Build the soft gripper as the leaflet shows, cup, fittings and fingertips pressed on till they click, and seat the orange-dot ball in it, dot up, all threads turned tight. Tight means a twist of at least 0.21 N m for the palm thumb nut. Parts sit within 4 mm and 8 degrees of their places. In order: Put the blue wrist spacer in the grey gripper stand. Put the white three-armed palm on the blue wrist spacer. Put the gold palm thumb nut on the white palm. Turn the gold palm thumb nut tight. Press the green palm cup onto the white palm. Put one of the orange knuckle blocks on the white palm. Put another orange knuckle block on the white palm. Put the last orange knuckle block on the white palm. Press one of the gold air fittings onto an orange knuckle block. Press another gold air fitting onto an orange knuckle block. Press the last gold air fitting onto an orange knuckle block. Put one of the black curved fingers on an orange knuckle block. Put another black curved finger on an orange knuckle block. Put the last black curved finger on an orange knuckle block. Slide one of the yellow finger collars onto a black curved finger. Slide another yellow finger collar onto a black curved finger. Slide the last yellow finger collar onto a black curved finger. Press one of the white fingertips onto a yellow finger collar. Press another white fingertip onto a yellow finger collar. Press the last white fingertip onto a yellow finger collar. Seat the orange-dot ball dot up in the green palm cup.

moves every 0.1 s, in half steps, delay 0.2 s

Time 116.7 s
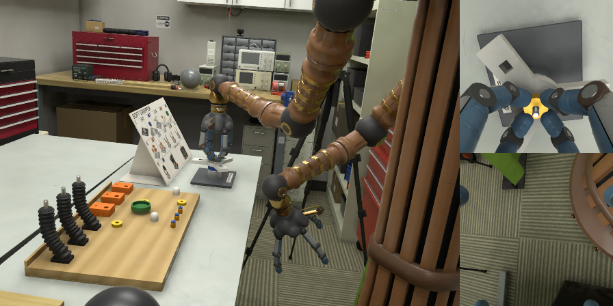C516 R572670568542585530434552446195t500390679i609500679m500609679r391500679e627570592 L494616640500600500412500452021t500520677i521499678m498479678r480501677e557558557

Lt500480488m512533477
Li471514480m513533477r524488485
hold
L498496501502506499500
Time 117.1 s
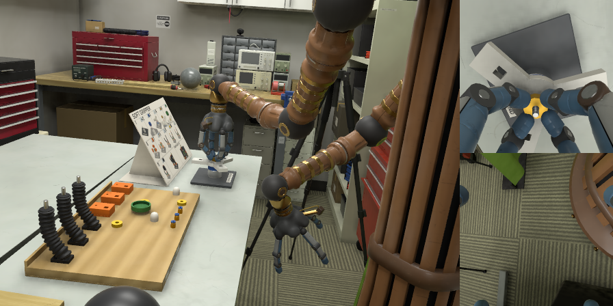C516 R572670568542585530434552446195t500390679i609500679m500609679r391500679e627570592 L494616640500600499406500465021t500520677i521498677m497479678r480502677e556559556

L498498501502516499500e497496505
L495506497500524500500t500487491i474494483m498525483r523504484
L496506499500528500500
L496506499500530500500t500487492i475495484m499525483r523503485
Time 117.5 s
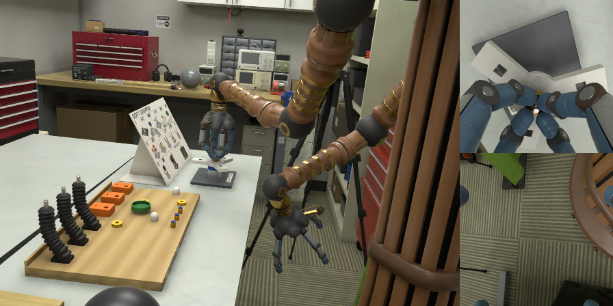C516 R573670568542585530434552446195t500390679i609500679m500609679r391500679e627570592 L494615640500600500405500469011t500515675i518505676m502484676r483497675e556559557

L496506499501530502500
L496506499501526502500
L496506499500514500500
hold
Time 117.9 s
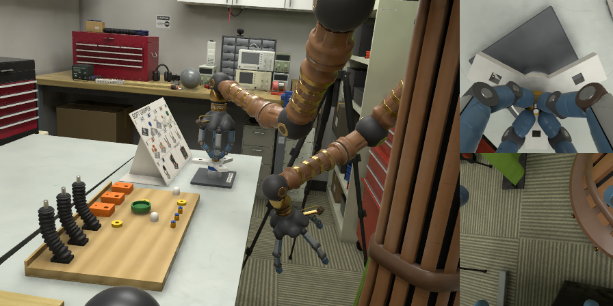C516 R573670568542585530434552446195t500390679i609500679m500609679r391500679e627570592 L494614640500600500401500488012t500515675i518502676m499483676r483499676e555559556

Lt500488492i477499484m502524484r522500485
Lt500489493i477499485r521500486
Li478499486m503523486r520500487
L496500499t500501498i492499493m503509493r507500494
L496496499t500521503i515499500m503484500r483500501
L496492499t500529504i530499503m502470503r469500504
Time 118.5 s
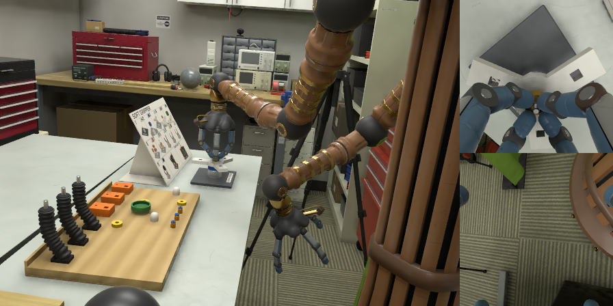C516 R573670568542585530434552446195t500390679i609500679m500609679r391500679e627570593 L494614640501600500400501497012t500515675i518501676m497483676r483500676e554559556

L497486497t500529504i532500504m501466504r467500505
L501482498i520500502m500479502r480500502
L501476498i507500500
L499460496501492502500m500498500r498500500
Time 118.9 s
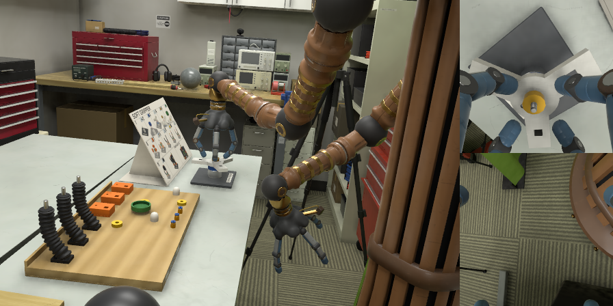C516 R572670569542585530434552446195t500390679i609500679m500609679r391500679e627570593 L494613640500600500400500497065t500543678i543500678m500458678r458500679e554559556

L489446491500482500500e503482518
L468446476500466500500
L449456461500452500500
L435470446499446498500
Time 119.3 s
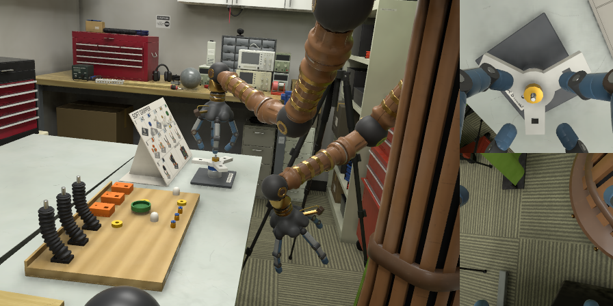C516 R572670568542585530434552446195t500390679i609500679m500609679r391500679e627570593 L492604639500600501401500487080t500549679i550500679m500450679r450500679e555558558

L426478438499442498500
L426486432498440501500e478492504
L430490429498440501500e482494503
L435490425498440501500e480498502
